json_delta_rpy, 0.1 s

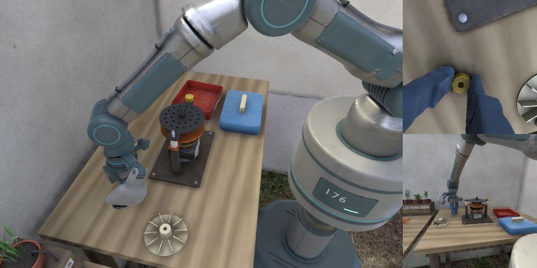R 469 -478 19, 1 5 -100, 30 95 5, 24. Base. Camera 711 -124 620, -61 -38 -69, -52 85 0

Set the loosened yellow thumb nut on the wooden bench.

{"arm": {"position": {"x": 0.0, "y": -0.3, "z": -2.3}, "grip": 0.00}}
